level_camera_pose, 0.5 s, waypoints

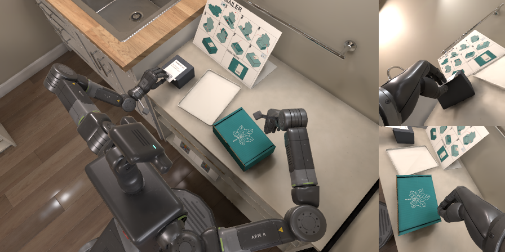R 209 1027 489, -19 96 -20, 11 22 97, 0, tips 14 44 123, 17 52 126, 5 49 124, -12 51 122, -28 53 109. L -211 1121 833, 61 53 59, -38 85 -37, 5, tips 15 -36 124, 21 -56 126, 4 -56 126, -13 -59 121, -28 -56 110. Base. Camera 1979, -8 89 45, 100 9 0
R552757372481596480511522597000t500500500i500500500m500500500r500500500l500500500 L447780458561553559462585463005t500500500i500500500m500500500r500500500l500500500 B500500500

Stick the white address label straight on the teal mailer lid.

Rt501499500i504497499m499499500l500501500 L447780458561553559462584463000t500494499i500507499m500500499r500510500l500505500
